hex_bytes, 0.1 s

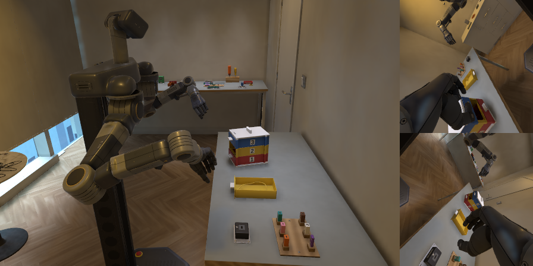R 5 478 821, 42 90 14, -5 -13 99, 33, tips 15 23 124, 21 71 126, 4 71 125, -12 71 121, -28 74 109. L 1 479 1448, 43 90 -12, 2 13 99, 12, tips 17 -28 106, 18 -66 108, 6 -43 74, -10 -40 66, -22 -39 59. Base. Camera 1570, -1 36 93, 100 4 0

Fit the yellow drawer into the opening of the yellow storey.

8018057FE800800800A818008008008008008008008008008008008008008008008028057FF800800800E048008008008008008008008008008008008008008008008048B688A
